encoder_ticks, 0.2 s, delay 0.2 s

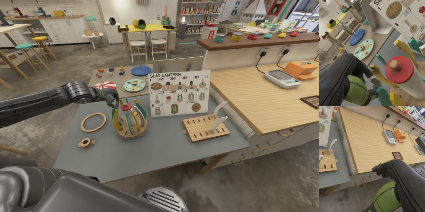R joints -4 102 44 129 93 -93 58, 350 -340 1197, 1 0 -100, 97 -25 1, 96, tips 15 -12 123, 21 106 124, 4 106 125, -13 107 122, -28 104 102. L joints 101 92 -106 128 54 -55 50, 426 379 991, 12 2 -99, -99 -5 -12, 6, tips 15 -32 124, 16 -62 126, 7 -44 70, -10 -41 64, -22 -40 57. Torso joints 438. Base. Head 17 46. Camera 98 24 1409, 67 21 -72, 30 -96 0
1998,3211,2550,3510,3102,993,2711,96,15,-12,123,21,106,124,4,106,125,-13,107,122,-28,104,102,3201,3098,840,3499,2660,1427,2616,6,15,-32,124,16,-62,126,7,-44,70,-10,-41,64,-22,-40,57,438,0,0,2048,2243,2569

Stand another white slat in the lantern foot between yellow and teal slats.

1998,3211,2550,3510,3102,993,2710,96,15,-12,123,21,106,124,4,106,125,-13,107,122,-28,104,102,3244,3083,915,3498,2778,1361,2534,7,15,-31,124,15,-62,125,7,-43,73,-10,-40,65,-22,-40,59,438,0,0,2048,2242,2569
